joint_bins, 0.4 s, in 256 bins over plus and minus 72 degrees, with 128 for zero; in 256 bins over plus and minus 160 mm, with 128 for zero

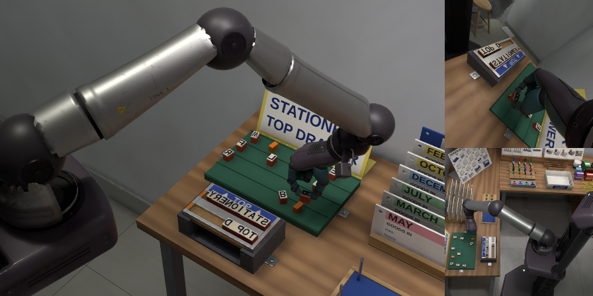R joints 11 75 -19 56 -139 -85 23, 562 -118 82, 0 0 -100, -48 88 0, 8, tips 15 30 124, 17 62 125, 6 44 69, -10 40 61, -21 40 55. Torso joints 817. Base. Camera -167 -778 1087, 46 59 -67, 77 -63 -3

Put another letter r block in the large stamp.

129 104 130 185 166 166 136 0 128 128 128 128 128 128 128 128 125 128 129 125 128 128 126 128 128 128 128
